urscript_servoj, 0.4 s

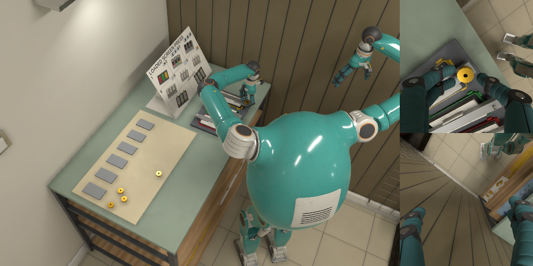R joints -20 109 65 122 -55 106 137, 267 -350 1153, 0 0 -100, 0 100 0, 126, tips 0 -75 146, 12 74 147, -12 74 147. L joints 92 30 -81 78 -94 80 -104, 503 20 857, 1 1 -100, -99 -17 -1, 32, tips 0 25 145, 12 -25 147, -12 -25 146. Torso joints 471. Base. Camera -711 571 2262, 60 -15 -79, -23 -97 0
servoj([-0.3451, 1.9103, 1.1415, 2.1251, -0.9637, 1.8504, 2.3941]) # right
rq_move(0) # right
set_thumb([0.000, -0.075, 0.146]) # right
set_index([0.012, 0.074, 0.147]) # right
set_middle([-0.012, 0.074, 0.147]) # right
servoj([1.5996, 0.5241, -1.4061, 1.3573, -1.6451, 1.4005, -1.8093]) # left
rq_move(190) # left
set_thumb([0.000, 0.025, 0.145]) # left
set_index([0.012, -0.025, 0.147]) # left
set_middle([-0.012, -0.025, 0.146]) # left
set_torso([0.471])
set_base([0.000, 0.000, 0.0000])

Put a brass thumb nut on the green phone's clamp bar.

servoj([1.6172, 0.5364, -1.3958, 1.3752, -1.6306, 1.4190, -1.8019]) # left
rq_move(189) # left
set_thumb([0.000, 0.026, 0.145]) # left
set_index([0.012, -0.024, 0.147]) # left
set_middle([-0.012, -0.024, 0.147]) # left
set_base([0.000, 0.000, 0.0001])
